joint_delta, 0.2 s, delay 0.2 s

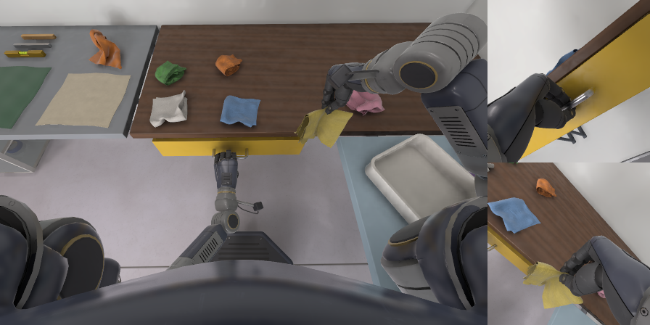R joints 61 72 -64 122 63 -93 37, 440 -207 972, 0 0 -100, 98 20 0, 0, tips 17 37 124, 21 50 125, 5 46 125, -12 47 122, -28 49 109. L joints 9 -17 -39 76 39 46 -44, 443 41 705, 84 0 -54, -54 0 -84, 0, tips 14 -44 123, 19 -52 124, 4 -48 123, -12 -49 122, -28 -59 109. Torso joints 503. Base. Head 0 63. Camera 99 -1 1343, 45 0 -89, 0 -100 0

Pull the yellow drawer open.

R501499500503500500501501t504537480i497477488m499490494r500500500l500501500 L482453514526480519503500t507465479i501517491m501506497r501505497l501503499 B500500500 E500500
